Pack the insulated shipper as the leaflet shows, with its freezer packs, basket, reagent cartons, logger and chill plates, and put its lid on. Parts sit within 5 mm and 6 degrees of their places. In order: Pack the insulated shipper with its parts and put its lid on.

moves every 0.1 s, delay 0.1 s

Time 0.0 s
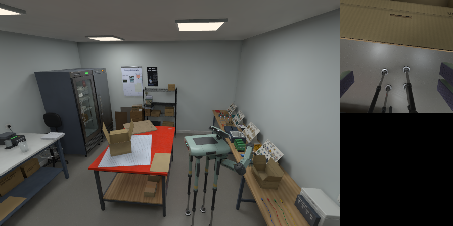C519 R739806653504600504501504400120e681773585

hold
R502490498500502496500
R505474494499505491500
R509465490499507487500
R512463486498508484500
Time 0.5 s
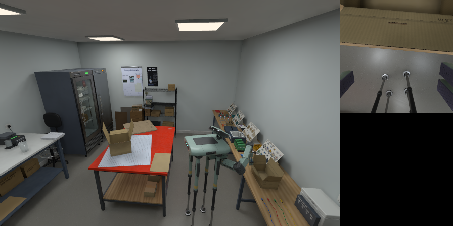C519 R741797651516599502495503400120e677770586

R514466483498509483500
R515468482497509483500
R516468481496509483500
R516469481496510484500e494498500
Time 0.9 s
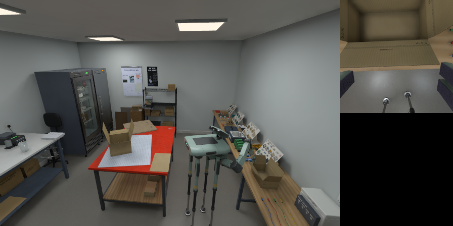C519 R748782643540591494482501402120e669766586

R517469480496510484500e500502499
R518467478495510484500e501499501
R517468478494509486500e504499501
R516469479494508488500e508499501
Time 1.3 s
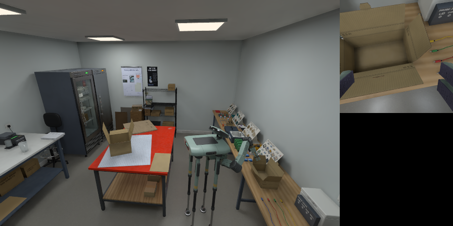C519 R755768634558579481468500405120e670766586

R512479486497505492500e509501500
R505491494e505501500
R501499499499501499500e501501500
hold
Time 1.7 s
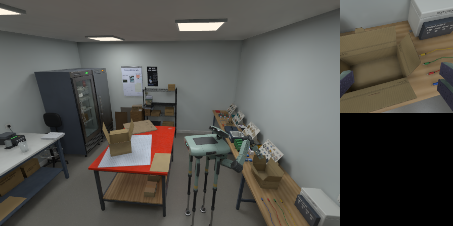C519 R758763630562575476464500407120e672767587

hold
R500500500
hold
Re511508497
Re522515496
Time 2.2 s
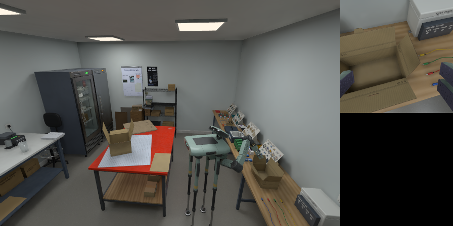C519 R758762630562574476464500407120e674768586

Re523516497
R500500500500500500500
hold
R500500500
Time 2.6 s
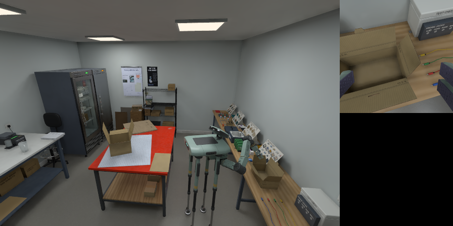C519 R758762630562574476464500407120e680772585

hold
hold
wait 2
B500502500
B501504500
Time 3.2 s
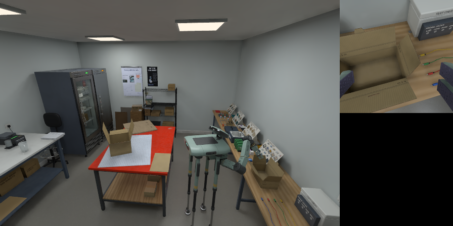C519 R758763630562574476464500407120e680772586

B501506499
B502507499
B502509499
B502510499
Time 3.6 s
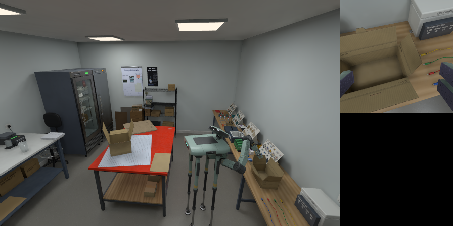C519 R758763633562574476464500407120e680772589

B502512498
B503514498
B503515498
B503517498
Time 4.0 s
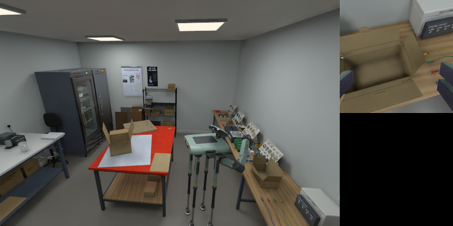C519 R758763637562574475463500407120e680772594

B504518498
B504520498
B504522498
B505524497
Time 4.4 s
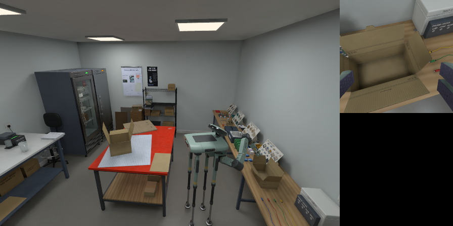C519 R759763645562574475462500407120e680772602

B505525497
B505526497
B506528497
B506529496
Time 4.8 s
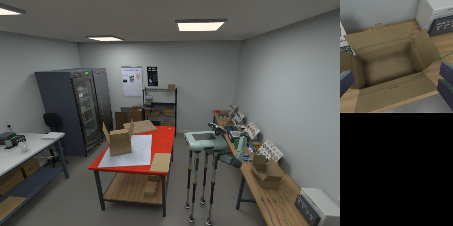C519 R759763655562574474462500408120e680772613

B506530496
B506532496
B507533496
B507533496
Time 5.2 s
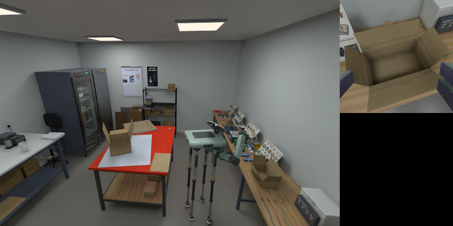C519 R760763667561574474461500408120e680772626

B507535496
B507537496
B508538496
B508538496
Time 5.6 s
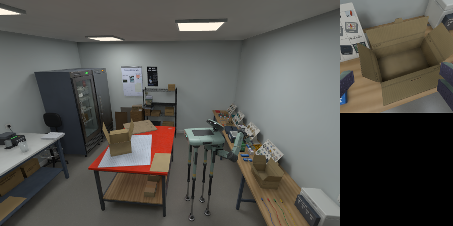C519 R761763681561574473459500409120e681772642

B508539495
B508540495
B509541495
B509542495
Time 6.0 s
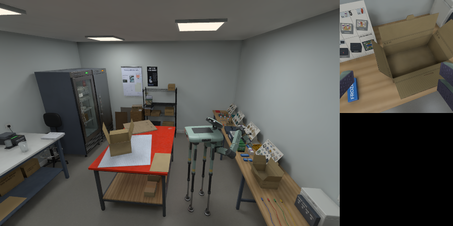C519 R762763696561574472458500409120e682772658

B509543495
B508543495
B509544495
B509544495
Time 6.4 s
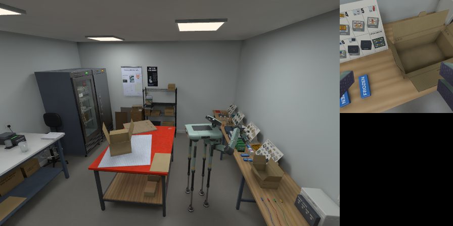C519 R764763713560574471457500410120e683772676

B509545495
B509546494
B510545494
B510547494
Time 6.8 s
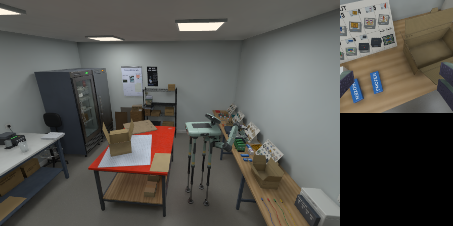C519 R766763730560574470455500411120e684772695

B509546495
B509548495
B510547494
B510547494
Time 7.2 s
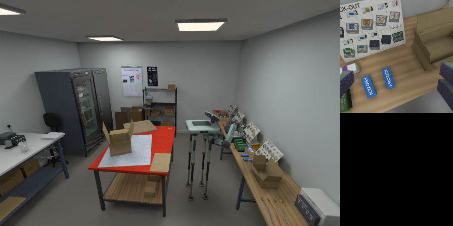C519 R768763748559574469454500411120e686772715

B510547494
B509546495
B510547495
B510546495
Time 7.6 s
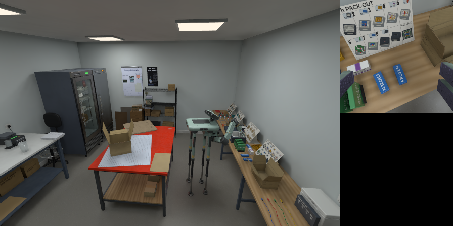C519 R771763766559574468452500412120e688772734

B510547494
B509547494
B509545495
B509546495
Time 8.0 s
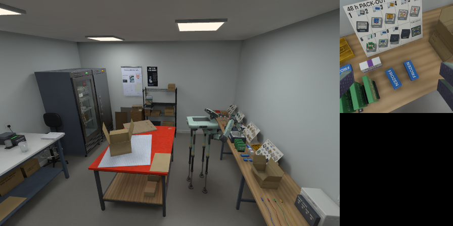C519 R774763784558574467451500413120e691772753

B509545495
B509545494
B509544494
B509542495
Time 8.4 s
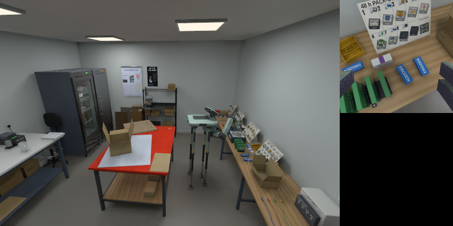C519 R777763802558574466449500414120e693772772

B509542495
B509542495
B508541495
B508540496
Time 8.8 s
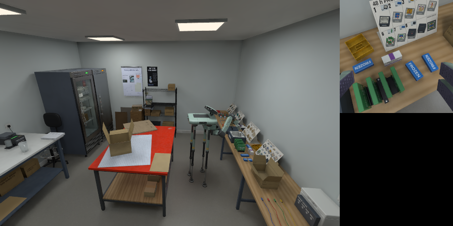C519 R780763817557574465448500415120e696772789

B508538496
B508538495
B507537495
B507536496
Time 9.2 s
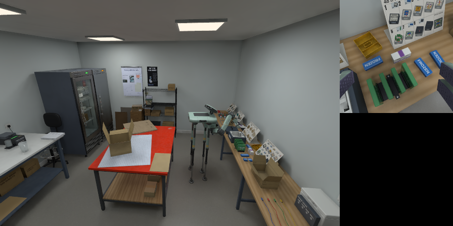C519 R783763832557574464447500415120e699772805

B507535496
B507534496
B507532496
B506531497
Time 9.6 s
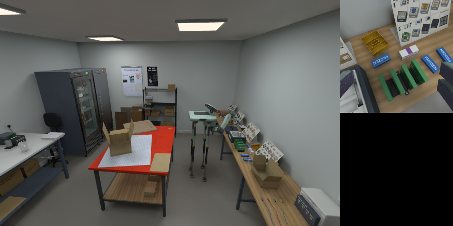C519 R786763845556574464446500416120e701772819

B506530497
B506528497
B506527496
B505525497
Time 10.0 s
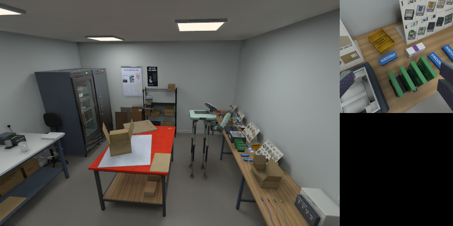C519 R789763857556574463445500416120e704772830

B505524497
B504522497
B504521497
B504520498
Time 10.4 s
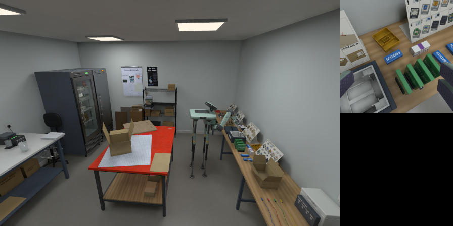C519 R791763865555574463444500417120e705772840

B504518498
B503516498
B503515498
B503513499
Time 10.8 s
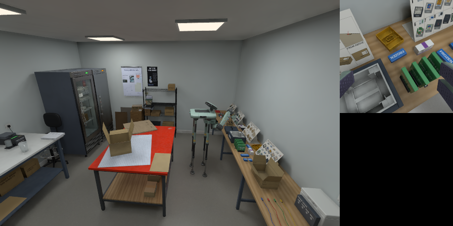C519 R793763872555574462444500417120e707772846

B502511499
B502510499
B502508499
B501506499
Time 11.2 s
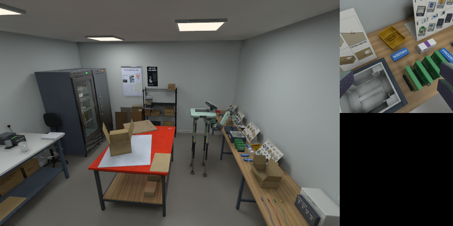C519 R794763876555574462443500418120e708772851

B501505499
hold
hold
hold
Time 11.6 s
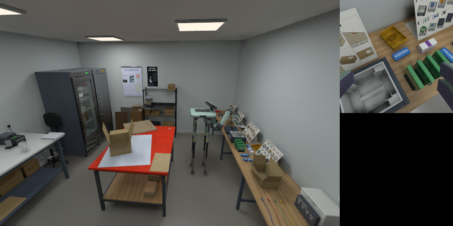C519 R795763878555574462443500418120e708772852

hold
hold
hold
hold
R500508489500499500460e483502500
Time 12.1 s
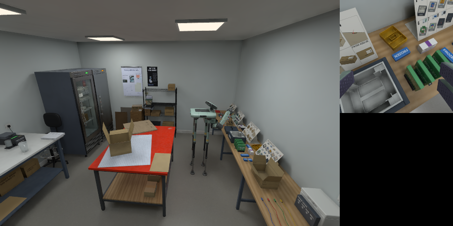C519 R794763877555574462443500418120e708772852

R500516476500497500460e465506500
R499523464500495499460e462518498
R498527458499494499463
R499530456499493499500
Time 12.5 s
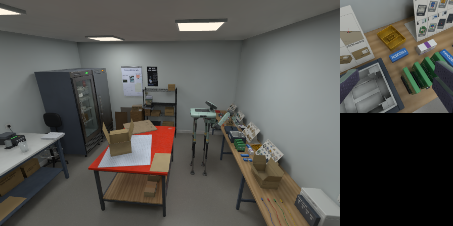C519 R794770866557574465448500415101e694780850

R499531455500493499500
R499531455500493500500
R499530456500493501500
R499530454500493502500
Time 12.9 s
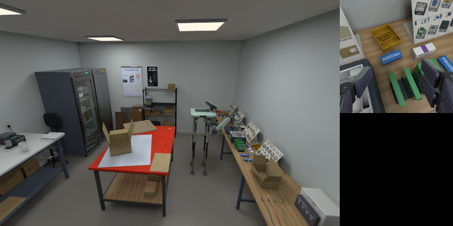C519 R794784847561574471457500409076e688798848

R499530456501492502500
R498530455501492503500
R498531455501492505500
R499531456502492506500
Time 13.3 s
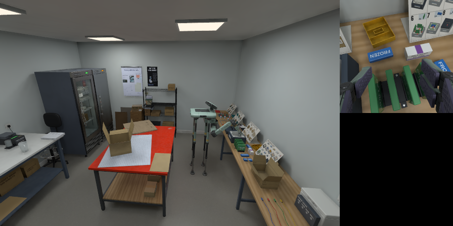C519 R794797827561577480469500405076e688808848

R499531455502492507500
R499530455501492508500
R499530455501492510500
R498530456501493511500
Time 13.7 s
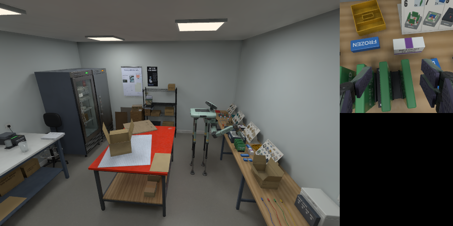C519 R793810807554584490482500402076e694809847

R498529457501493511500
R499529457500494511500
R499531456500494511500
R499533458500494511500
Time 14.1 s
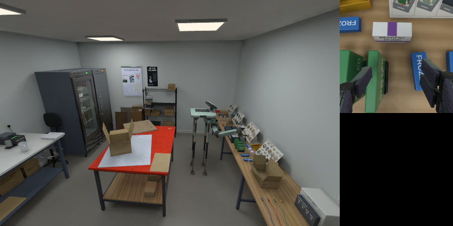C519 R793824788540591498493501400076e709803845

R499534463499494510500
R499531474498496509500
R499526485498498507500
R500513494499499503500
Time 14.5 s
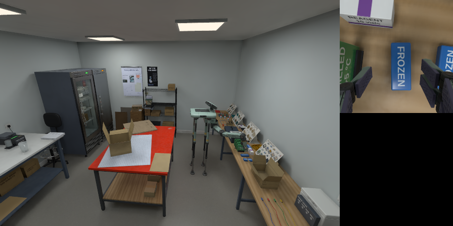C519 R792839775527596501501501400076e726801847

R501503498
hold
hold
hold
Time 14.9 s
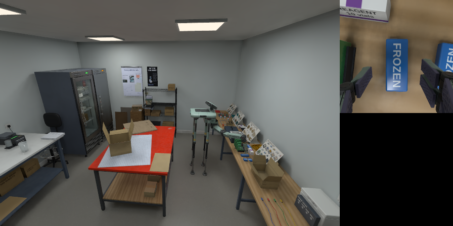C519 R792841774526597501502501400076e727801847

hold
hold
Re498494500
Re496486500
Re495485501
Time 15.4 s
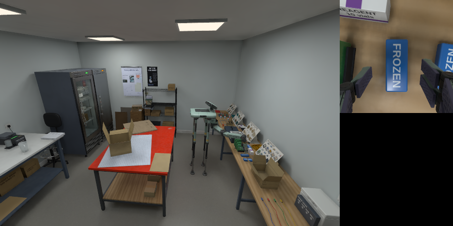C519 R792841774526597501502500400076e726798847

Re497486501
Re498486502
Re500485502
Re501486502
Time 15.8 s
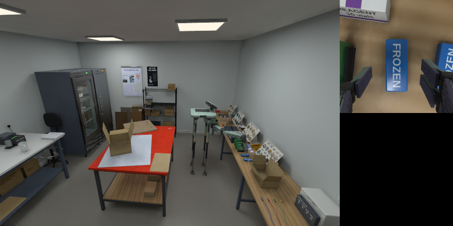C519 R792841774526597501501500400076e725792847

Re502486503
Re502486504
Re503486504
Re504487504
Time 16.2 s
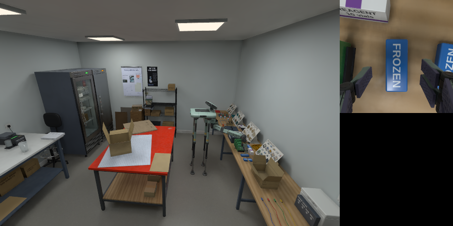C519 R792841774526597501502500400076e726786849

Re505488504
Re506489505
Re507490505
R500500500e508490505
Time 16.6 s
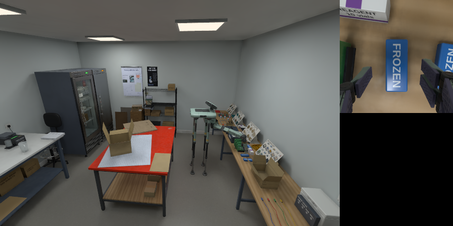C519 R792841774526597501502500400076e729781851

Re509490505
hold
Re505496503
hold
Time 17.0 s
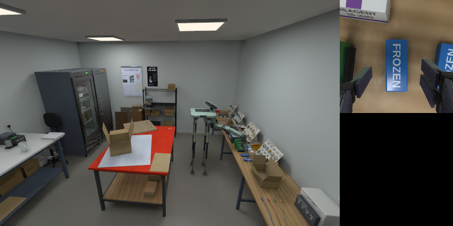C519 R792841774526596501501500400076e732778852

hold
hold
R501514500
R502527500e494513494
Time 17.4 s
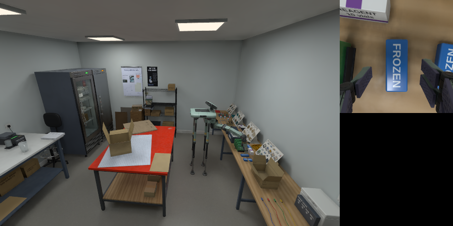C519 R792841774526596500501500400076e732778852

R502531500e491517493
R501528499e494515495
R501522500499500500500e494512495
R501515500
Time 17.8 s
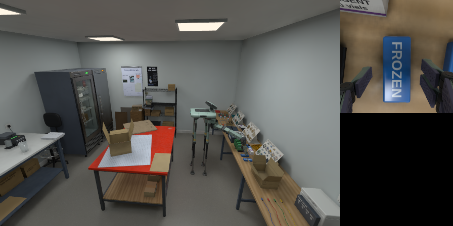C519 R793854774526597501502500400076e729785850

R499508499
hold
hold
hold
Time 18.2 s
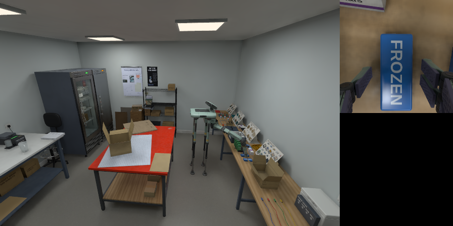C519 R793857774526597500502500400076e728786849

R500500500500500500462
hold
hold
hold
hold
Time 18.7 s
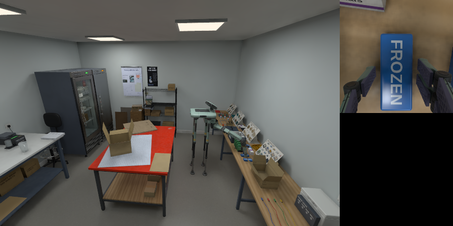C519 R793857774526597500502500400057e728786849

hold
hold
hold
hold
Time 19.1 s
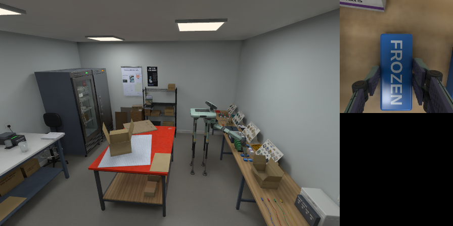C519 R793857774526597500502500400050e728786849

hold
hold
R501500501e495506497
Re492512495
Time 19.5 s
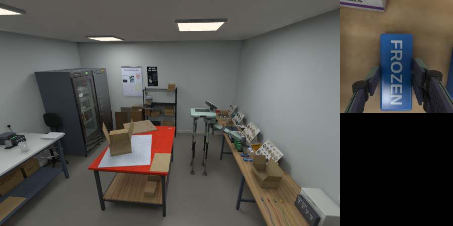C519 R793857774526597500502500400049e728787849

Re492514495
Re493514495
Re494514496
Re495515496
